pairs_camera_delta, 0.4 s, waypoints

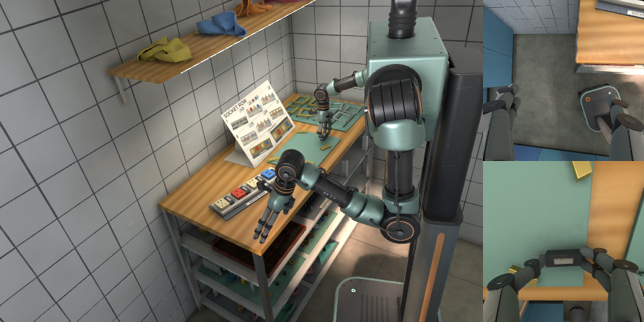R 419 -134 1828, 15 82 56, 55 -54 64, 49, tips 0 -33 145, 12 33 146, -12 33 146. L 99 193 1114, -14 77 63, 61 -43 66, 126, tips 0 75 145, 12 -74 147, -12 -74 147. Base. Camera 1011, -15 -82 -56

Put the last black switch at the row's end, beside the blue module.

R: position x=-36 y=-17 z=-44 rotation rx=-1.0 ry=-5.3 rz=-3.7 grip=-15 thumb thumb_x=+0 thumb_y=+7 thumb_z=-1 index index_x=+0 index_y=-5 index_z=-1 middle middle_x=+0 middle_y=-6 middle_z=-1 | L: position x=+0 y=+0 z=+0 | base forward=+0 left=+1 turn_left=+0.0
